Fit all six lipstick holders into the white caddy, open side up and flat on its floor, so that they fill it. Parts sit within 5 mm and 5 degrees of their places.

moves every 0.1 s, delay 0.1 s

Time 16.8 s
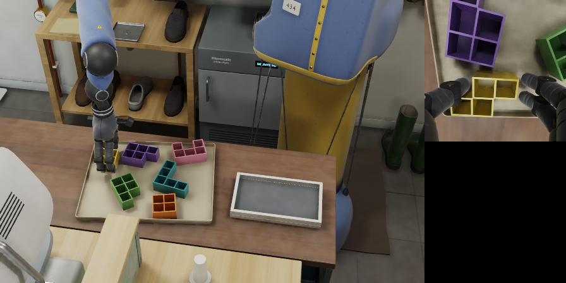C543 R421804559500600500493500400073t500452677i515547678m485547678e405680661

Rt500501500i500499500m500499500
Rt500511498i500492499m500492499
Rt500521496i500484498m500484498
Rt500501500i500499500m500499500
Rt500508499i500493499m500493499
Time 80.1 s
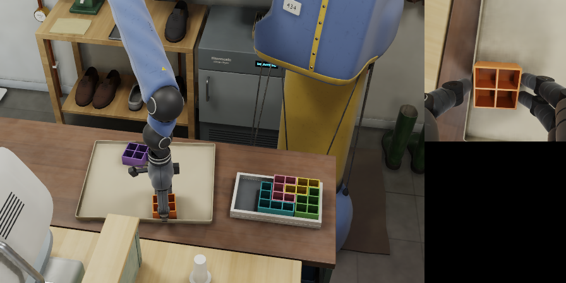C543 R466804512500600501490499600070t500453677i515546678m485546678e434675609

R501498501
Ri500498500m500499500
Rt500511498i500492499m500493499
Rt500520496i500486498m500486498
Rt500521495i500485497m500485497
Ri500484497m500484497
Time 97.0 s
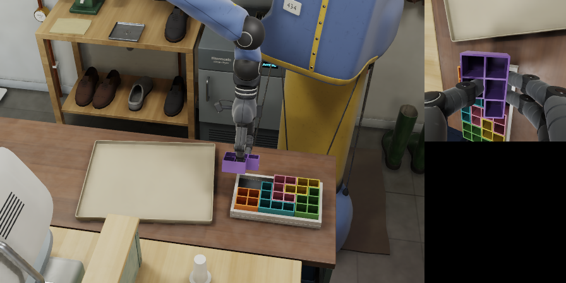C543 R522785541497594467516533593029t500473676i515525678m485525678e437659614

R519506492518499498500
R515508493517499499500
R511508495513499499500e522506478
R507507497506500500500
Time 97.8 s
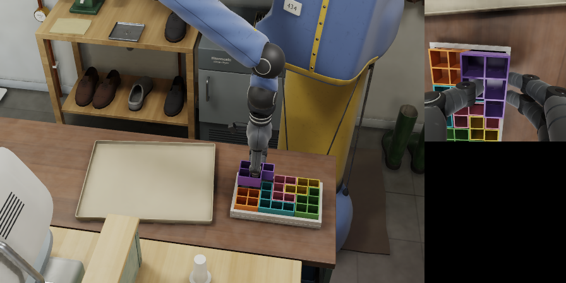C543 R532791537500600501516499599029t500473676i515525678m485525678e451662598

hold
R501501501
R501503501
R501503501
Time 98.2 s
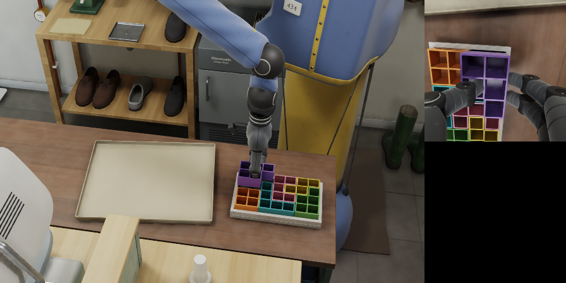C543 R532792537500600501516499599029t500473676i515525678m485525678e451663598

R501502501
R502502501
R502503500
R502504500
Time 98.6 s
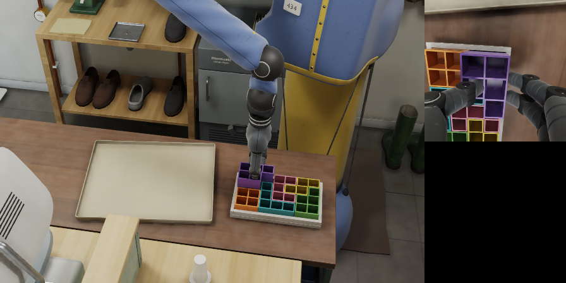C543 R532793537500600500516500599029t500473676i515525678m485525678e451664597

R502504500
R502505500
R502505500
R502504500
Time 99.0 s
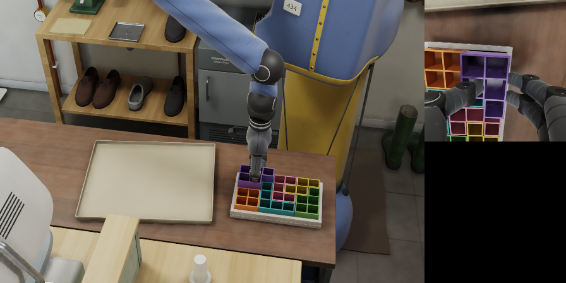C543 R532796537500600501516499599029t500473676i515525678m485525678e451666596

R501504500
R501504500
R501504500
R501504500
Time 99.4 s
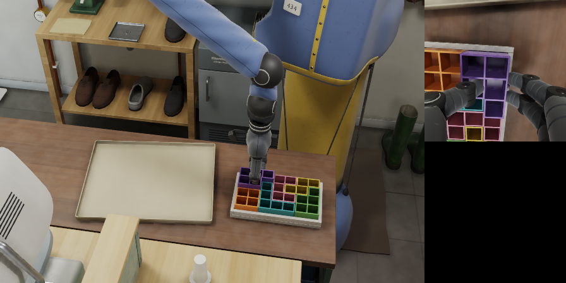C543 R532799537500600500516499599029t500473676i515525678m485525678e451668595

R502504501
R502504501
R501505501
R501504501
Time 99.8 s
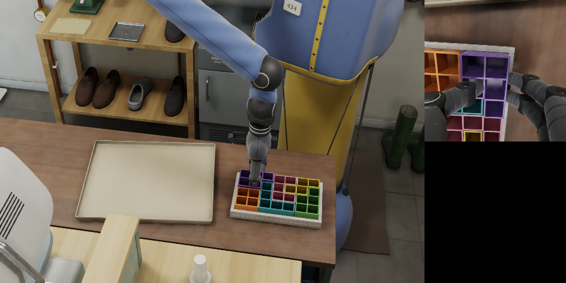C543 R532801537500600500516500599029t500473676i515525678m485525678e451669595

R501502500
R501501500
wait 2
Rt500510497i500492498m500493498
Rt500502500i500498500m500498500
Rt500499500i500501500m500501500
Rt500498500i500502500m500502500
Rt500498500i500502500m500502500
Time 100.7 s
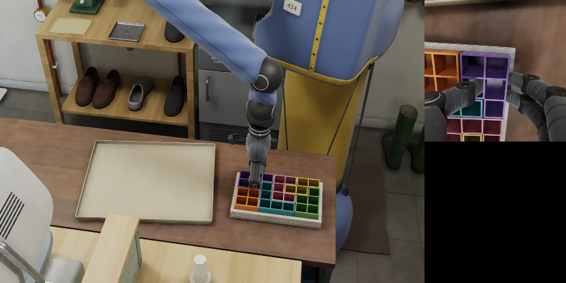C543 R532802537500600500516500599031t500472677i515526678m485526678e451670595

hold
Ri500502500m500501500
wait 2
R502496500
R502493500
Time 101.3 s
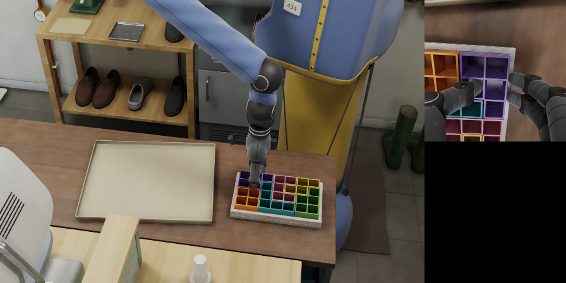C543 R532802537500600500516499599035t500470676i515529678m485528678e451670595

R501490500i500501500m500501500
R501488500t500499500
R501487500m500501500
R501488500
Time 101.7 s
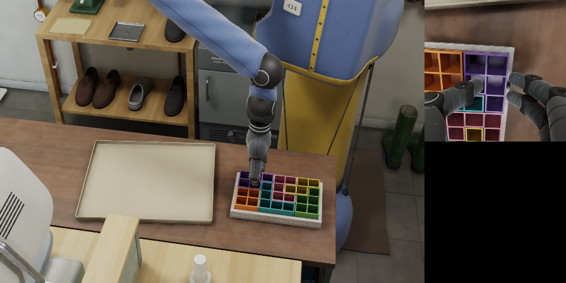C543 R532797537501600500516500599037t500470676i515529678m485529678e451667596

Rt500499500
R502497500
hold
hold
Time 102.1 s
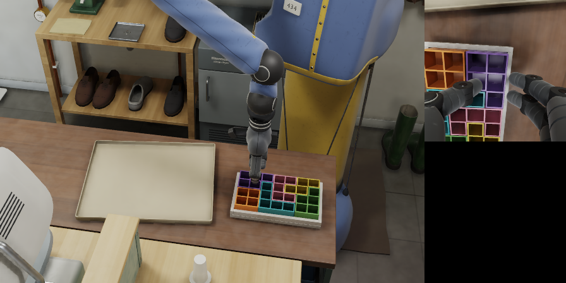C543 R532796537500600500516500599038t500469677i515529678m485529678e451666596

R501490501497500501500t500494500i500506500m500506500e498492505
R501480501493500501500t500486500i500515500m500515500e495485511
R502475503489500500500t500478500i500522500m500522500e489485517
R502474503486500500500t500480500i500520500m500521500
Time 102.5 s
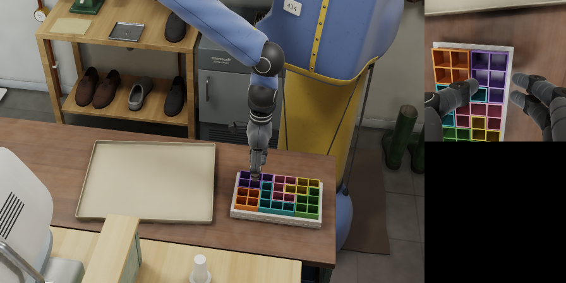C543 R532789537500600491516509598062t500457677i515541678m485541678e449661601

R501474502485500500500
R501475502486500501500
R502475502486500501500m500502500
R503475502485500500500
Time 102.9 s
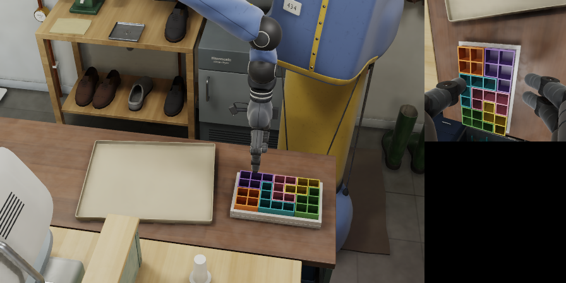C543 R532779537499596472516528595087t500444677i515554678m485554678e445656607

R502475502485500500500i500501500e489488519
R501475502485500501500
R501477502485500501500
R502481502485500501500
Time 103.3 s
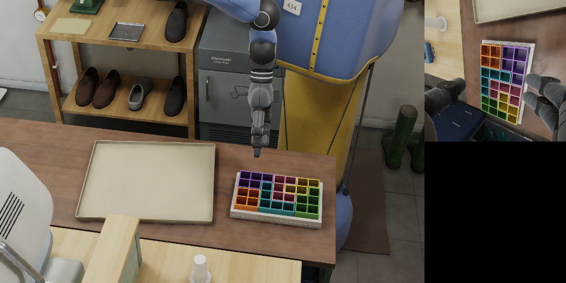C543 R532768537498587451515549586088t500444677i515554678m485555678e442650614

R501487501488500501500
R501491500492500500500
R502496500496500500500
hold
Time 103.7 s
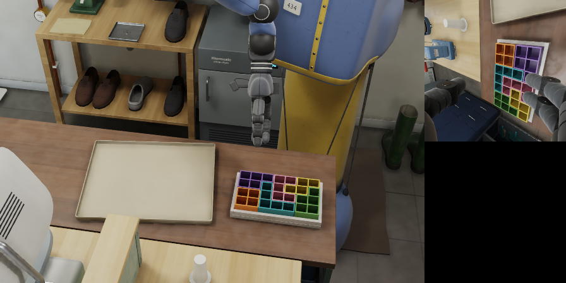C543 R532763537498579438515561578088t500444677i515554678m485555678e440648617

R502499501
hold
hold
hold
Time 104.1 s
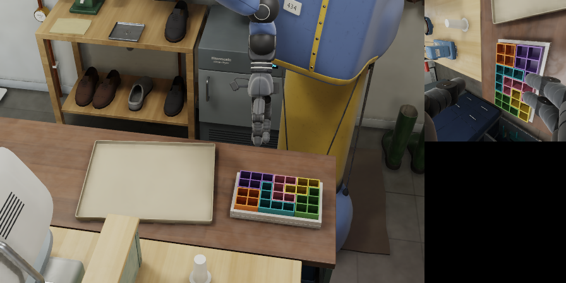C543 R532763538498578438515562577088t500444677i515554678m485555678e440648617

hold
hold
R502499500
hold
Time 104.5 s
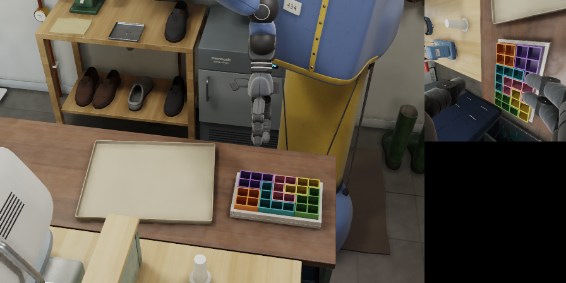C543 R532763538498578438515562577088t500444677i515554678m485555678e440648617

done
